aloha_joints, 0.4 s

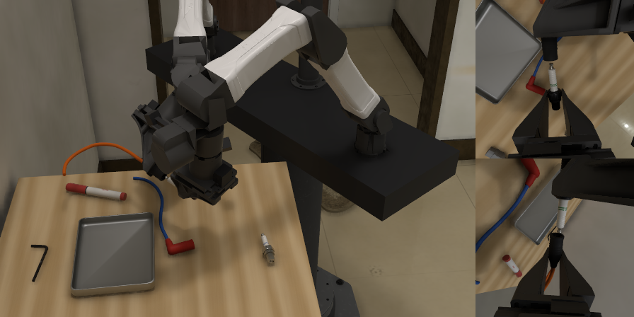R joints 51 42 83 5 130 104, 508 130 125, 87 5 -49, 46 27 84, 18. L joints 1 37 72 74 79 104, 486 217 114, -6 -20 -98, -97 -22 10, 23. Camera 1035 1066 901, -51 -64 -58, -77 63 -2
[0.019, 0.644, 1.263, 1.288, 1.373, 1.814, 0.30, 0.889, 0.729, 1.450, 0.091, 2.266, 1.819, 0.25]

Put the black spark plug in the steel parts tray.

[0.019, 0.644, 1.263, 1.288, 1.373, 1.814, 0.17, 0.890, 0.735, 1.431, 0.102, 2.261, 1.821, 0.11]
